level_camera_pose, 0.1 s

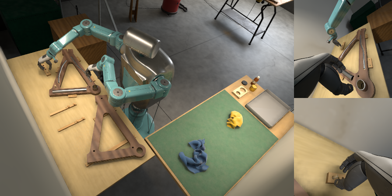R -590 1210 1106, 0 100 0, -99 0 -12, 32, tips 15 23 124, 21 70 125, 4 71 126. L -202 1103 985, 0 100 -1, 97 0 -23, 48, tips 15 -15 124, 21 -78 125, 4 -79 125. Base. Camera 1275, 13 79 60, 99 -16 0
R353802527500600500401500488032t500500500i500500500m500500500 L449776496500600499597500477048t500500500i500500500m500500500 B500500500

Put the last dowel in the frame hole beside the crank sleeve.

R353803526500600500401500488030t500503500i500498500m500497500 L449776496500600499597500477049
